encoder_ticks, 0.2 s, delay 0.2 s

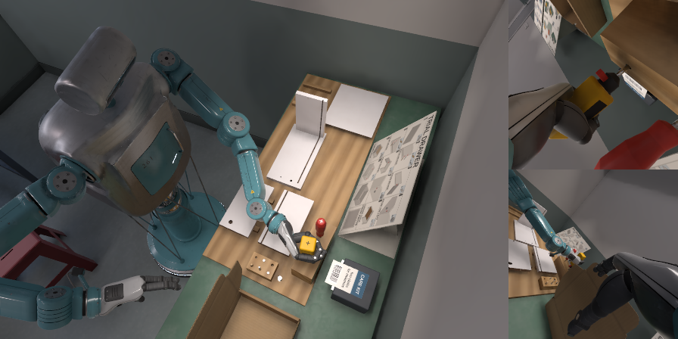R joints 64 108 -56 122 140 -33 -49, 416 -356 308, 32 28 -91, 68 59 42, 96, tips 15 -12 123, 21 106 124, 4 106 125. L joints 71 -6 -85 44 -41 -39 22, 739 -38 186, 93 38 0, -38 93 -1, 0, tips 20 -52 108, 20 -59 118, 5 -43 101. Torso joints 306. Base. Camera 800 -371 1172, -32 42 -85, 89 45 -11
2771,3273,1407,3431,3646,1671,1494,96,15,-12,123,21,106,124,4,106,125,2856,1977,1084,2548,1579,1605,2294,0,20,-52,108,20,-59,118,5,-43,101,306,0,0,2048

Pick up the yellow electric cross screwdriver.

2771,3274,1406,3432,3647,1671,1494,83,65,33,116,24,126,113,4,124,122,2854,1976,1082,2550,1577,1603,2292,0,25,-78,78,20,-38,106,6,-32,86,306,0,0,2048
